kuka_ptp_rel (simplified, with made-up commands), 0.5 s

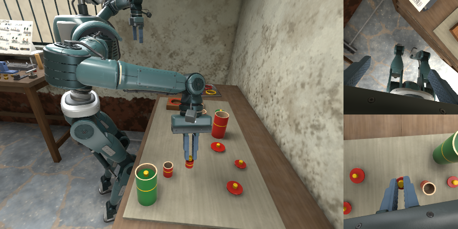R joints 78 112 -90 108 -110 84 -71, 219 -639 951, -13 -35 -93, -94 34 0, 12. L joints 127 48 -93 123 -56 97 -104, 313 164 1160, 0 0 -100, 0 -100 0, 110. Torso joints 412. Base. Camera -18 -962 1321, 40 76 -51, 90 -44 4

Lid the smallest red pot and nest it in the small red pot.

R: PTP_REL {A1 -0.04, A2 6.37, A3 -2.44, A4 12.12, A5 -0.98, A6 1.17, A7 9.65}
R: GRIP(0.1)
L: PTP_REL {A1 0.15, A2 -0.05, A3 0.09, A4 -0.21, A5 0.19, A6 0.19, A7 -0.07}
SET_torso({t1 -1.7})
